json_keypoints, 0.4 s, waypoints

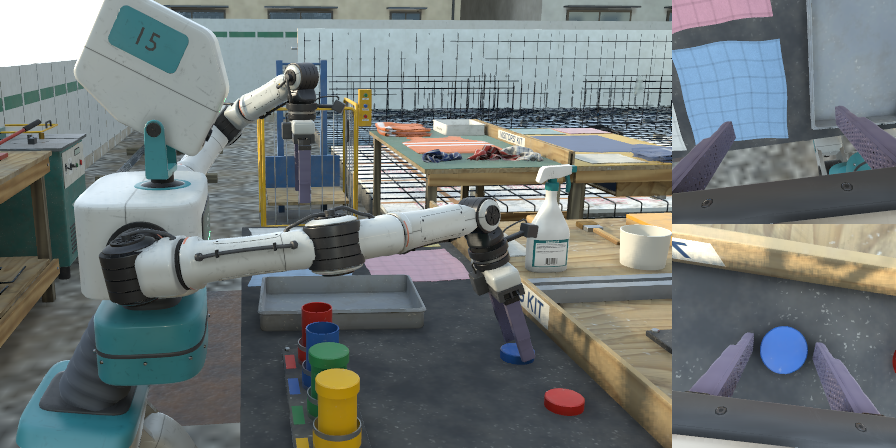R 706 -155 27, 34 0 -94, 0 -100 0, 76. L 348 293 228, 0 0 -100, 0 -100 0, 128. Base. Camera 232 -1326 558, 12 96 -24, 99 -12 0
{"right": {"points": [665.6, -154.9, 140.3, 706.3, -106.8, 27.4, 706.6, -203.0, 27.6]}, "left": {"points": [347.7, 292.9, 347.7, 347.9, 218.8, 227.8, 347.7, 366.8, 227.7]}, "base": [0.0, 0.0, 0.000]}

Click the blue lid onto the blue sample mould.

{"right": {"points": [666.8, -155.1, 132.9, 707.6, -108.4, 20.0, 707.9, -201.7, 20.2]}, "left": {"points": [347.7, 292.8, 347.7, 347.8, 218.7, 227.8, 347.6, 366.7, 227.7]}}
